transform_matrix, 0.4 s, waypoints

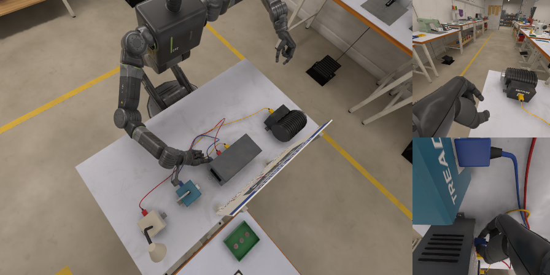R 641 -242 54, 57 81 -12, -26 4 -97, 0, tips 12 38 123, 16 61 126, 7 45 63, -10 43 56, -22 41 51. L 482 365 192, 33 -52 -79, -84 -54 0, 12, tips 15 -28 125, 15 -66 125, 6 -43 74, -10 -40 66, -21 -39 59. Base. Camera 752 -457 928, -23 29 -93, 64 77 9
right matrix: 0.777 -0.256 0.575 0.641 -0.585 0.043 0.810 -0.242 -0.232 -0.966 -0.116 0.054; gripper: 0.000; thumb: 0.012 0.038 0.123; index: 0.016 0.061 0.126; middle: 0.007 0.045 0.063; ring: -0.010 0.043 0.056; little: -0.022 0.041 0.051
left matrix: 0.425 -0.841 0.334 0.482 -0.662 -0.541 -0.519 0.365 0.617 0.000 -0.787 0.192; gripper: 0.012; thumb: 0.015 -0.028 0.125; index: 0.015 -0.066 0.125; middle: 0.006 -0.043 0.074; ring: -0.010 -0.040 0.066; little: -0.021 -0.039 0.059
base: 0.000 0.000 0.000

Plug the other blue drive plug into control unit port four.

right matrix: 0.776 -0.211 0.594 0.642 -0.605 0.016 0.796 -0.242 -0.178 -0.977 -0.115 0.053; gripper: 0.002; thumb: 0.011 0.036 0.123; index: 0.015 0.063 0.126; middle: 0.007 0.044 0.064; little: -0.021 0.040 0.053
left matrix: 0.428 -0.840 0.333 0.483 -0.658 -0.542 -0.523 0.366 0.620 0.004 -0.785 0.191; gripper: 0.013; ring: -0.010 -0.039 0.065
